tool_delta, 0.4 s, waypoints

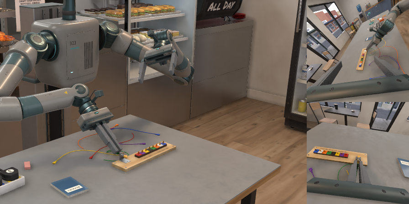R -110 683 1535, 60 61 -52, -65 0 -76, 9. L 26 483 1833, -12 42 -90, -88 37 29, 128. Camera 727, 1 31 95, 100 -3 0

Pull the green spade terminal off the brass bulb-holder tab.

R481495485500500500491 L500500500500500500500
